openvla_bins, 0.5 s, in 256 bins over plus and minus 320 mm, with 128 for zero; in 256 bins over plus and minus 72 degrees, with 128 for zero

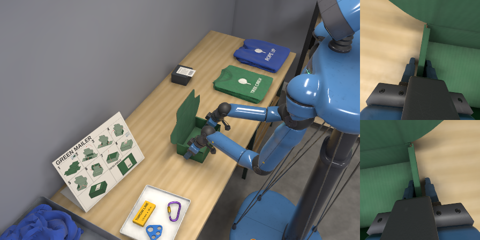R 153 38 2008, -38 42 82, 45 -69 56, 26. L 43 188 1856, -44 55 71, 46 -54 70, 26. Base. Camera 2230, 1 -72 -70

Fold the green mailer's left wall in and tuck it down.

134 118 112 128 128 127 91 135 113 111 128 128 128 99 128 128 128
